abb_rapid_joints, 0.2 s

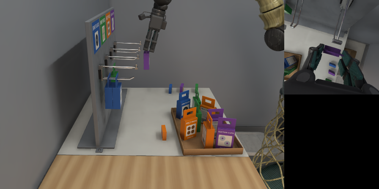R joints 163 21 -12 106 -31 -42 38, 695 -510 257, 20 -15 -97, -60 -80 0, 55. Torso joints 555. Camera 1418 489 522, -52 -76 -38, -83 56 -1
MoveAbsJ [163.3,21.2,-12.1,105.8,-31.3,-42.2,38.1], vmax, fine, tool0;
g_MoveTo 54.7;
Set_torso [554.7];

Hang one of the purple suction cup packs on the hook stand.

MoveAbsJ [162.1,21.2,-12.1,105.0,-32.2,-41.4,37.3], vmax, fine, tool0;
g_MoveTo 52.7;
